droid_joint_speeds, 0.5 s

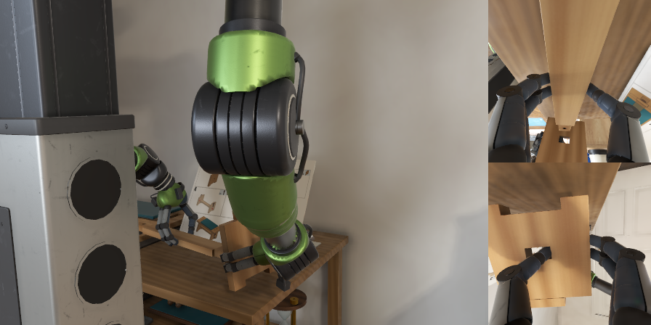R joints -16 -22 76 -42 26 -73, 346 7 835, 23 90 -38, -97 22 -5, 50, tips 0 -33 145, 12 34 146, -12 34 146. L joints 21 -7 86 40 -56 139, 435 253 815, -6 -30 -95, 98 -19 0, 43, tips 0 30 144, 12 -31 146, -12 -31 146. Torso joints 765. Base. Camera -393 -480 1169, 84 53 -14, 53 -85 -2

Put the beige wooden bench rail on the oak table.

[0.00, 0.10, -0.23, 0.07, 0.17, 0.03, 0.72, 0.000, 0.000, 0.000, 0.000, 0.000, 0.000, 0.000, 0.000, 0.000, 0.00, 0.00, 0.00, 0.00, 0.00, 0.00, 0.78, 0.000, 0.000, 0.000, 0.000, 0.000, 0.000, 0.000, 0.000, 0.000, 0.000, 0.000, 0.000, 0.000]
